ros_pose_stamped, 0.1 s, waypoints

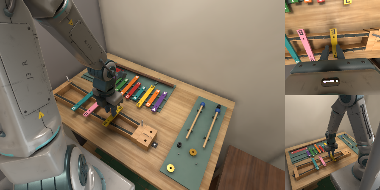R 346 114 892, -1 0 -100, -2 -100 0, 24. Camera 67 -213 1436, 58 36 -73, 53 -85 1
pose: {position: {x: 0.3458, y: 0.1142, z: 0.8919}, orientation: {x: -1.000, y: 0.010, z: 0.005, w: 0.002}}
gripper: {position: 0.0240}

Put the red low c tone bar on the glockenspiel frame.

pose: {position: {x: 0.4082, y: 0.1652, z: 0.9019}, orientation: {x: -0.989, y: 0.147, z: 0.006, w: -0.001}}
gripper: {position: 0.0270}
